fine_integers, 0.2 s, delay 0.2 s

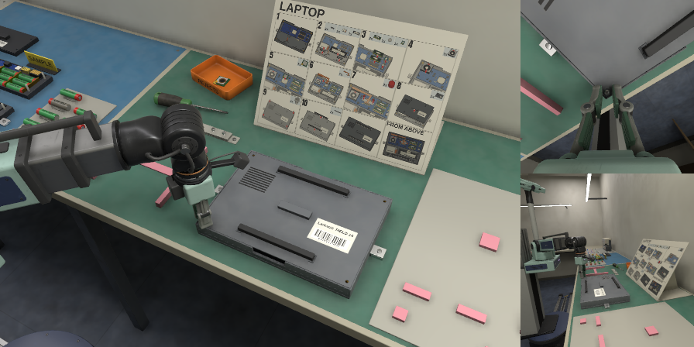R 394 -432 48, 0 0 -100, -61 -80 0, 16. Base. Camera -59 -847 820, 58 35 -74, 46 -88 -6
39417,-43204,4844,-29747,10028,-24,1558,0,0,0

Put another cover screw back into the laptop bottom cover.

41208,-42219,6422,-30425,7730,-14,1560,3,-20,-1
